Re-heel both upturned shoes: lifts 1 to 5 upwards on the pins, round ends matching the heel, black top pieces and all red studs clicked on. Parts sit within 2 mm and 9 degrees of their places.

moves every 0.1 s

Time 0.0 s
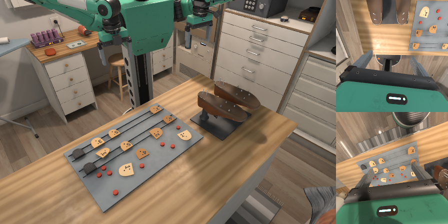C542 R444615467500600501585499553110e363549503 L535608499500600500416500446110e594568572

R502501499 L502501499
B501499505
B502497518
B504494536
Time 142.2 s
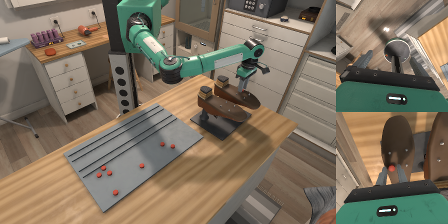C542 R592660476499600501427500431029e504621453 L559609638500600500488500401110e547572724

R500494498
R497486496500500500505
R484483487
R469486476
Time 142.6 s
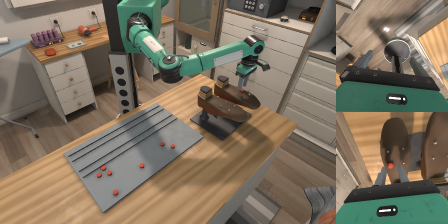C542 R590655474499600501427500431034e502619452 L559609638500600500488500401110e547572724

R459492468
R455498466
R455502466
R456503466
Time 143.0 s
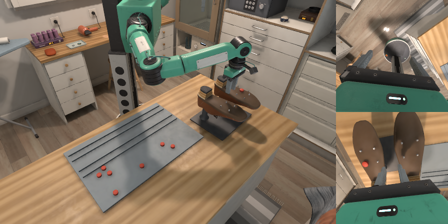C542 R571652461500600501427500431034e482617444 L559609638500600500488500401110e547572724

R456504466
R455506466
R455510467
R456513466
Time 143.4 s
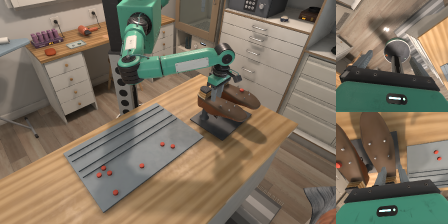C542 R551654447500600501427500431034e461613442 L559609638500600500488500401110e547572724

R457518467500500500500
R459522468
R459526469
R460528470
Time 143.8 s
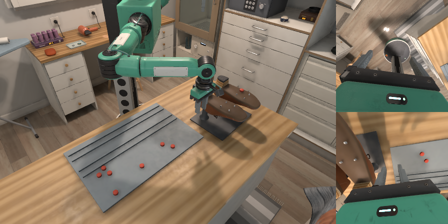C542 R533662435500600501427500431034e443607443 L559609638500600500488500401110e547572724

R461530470
R462531470e464487509
R463533470e468489509
R464534471e472488509
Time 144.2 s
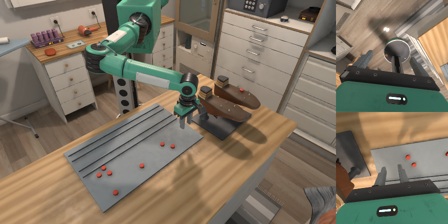C542 R516674423500600501427500431034e431603446 L559609638500600500488500401110e547572724

R466536473e477489508
R472536478499500500500e480494507
R484531486e489495504
R493524493e492496503
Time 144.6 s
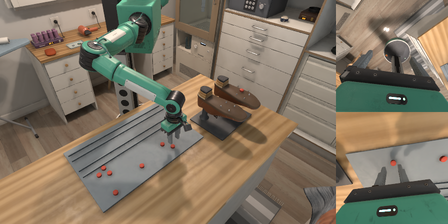C542 R504687415500600500427500431034e427601447 L559609638500600500488500401110e547572724

R499514497
hold
hold
hold
R501508498
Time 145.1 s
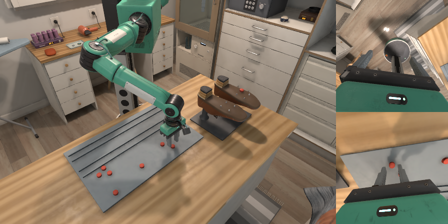C542 R504690415500600500427500431034e428601447 L559609638500600500488500401110e547572724

R501514498
R501516498
R501514499
R501509499
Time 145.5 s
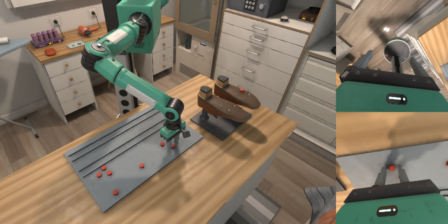C542 R504695415500600500427500431034e429602446 L559609638500600500488500401110e547572724

hold
hold
R501502498500500501476
hold
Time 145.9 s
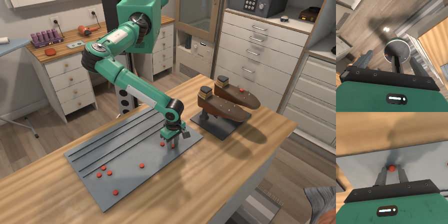C542 R504696415499600500427499431021e430602446 L559609638500600500488500401110e547572724

R501503498
hold
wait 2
R501494499
R504483501
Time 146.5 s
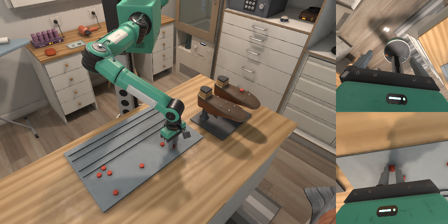C542 R504695415499600500427499431019e430602446 L559609638500600500488500401110e547572724

R513472508
R524466515
R532465521501500500500
R537467524
